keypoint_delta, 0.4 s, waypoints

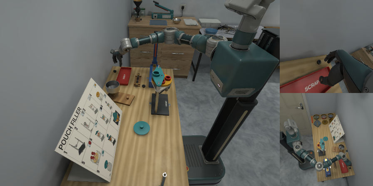R -174 614 1080, -2 100 5, -63 -6 78, 55, tips 15 12 124, 24 81 126, 7 82 126, -10 40 66, -22 39 60. Base. Camera 734, 0 65 76, 100 0 0

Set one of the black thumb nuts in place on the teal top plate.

R466563551492502494502498511t500500500i500500500r500500499l500500500 B500500500
